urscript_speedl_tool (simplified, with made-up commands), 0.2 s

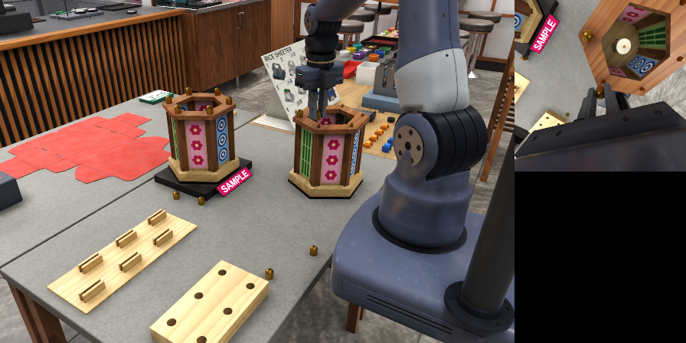R 148 380 965, 1 100 -1, 88 0 47, 17. Base. Camera 628, 0 49 87, 100 1 0

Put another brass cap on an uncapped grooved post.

speedl(in_tool([0.012, 0.039, 0.017, 0.00, 0.00, 0.00]), a=5)
rq_move(255)
set_base([0.000, 0.000, 0.00])
